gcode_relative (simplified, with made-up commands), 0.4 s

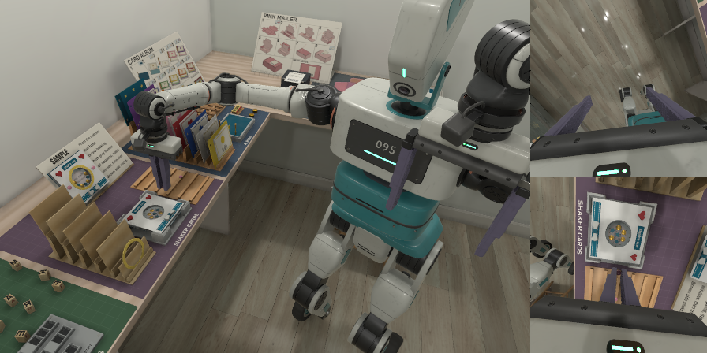R 434 -510 913, 0 0 -100, 39 -92 0, 10. L 399 187 1218, 0 0 -100, 0 -100 0, 128. Base. Camera 874 231 1603, -61 -49 -62, -65 75 4

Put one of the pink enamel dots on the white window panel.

T1 G91 G1 X78.2 Y43.2 Z-0.3 A0.0 B0.0 C0.0 S7.4
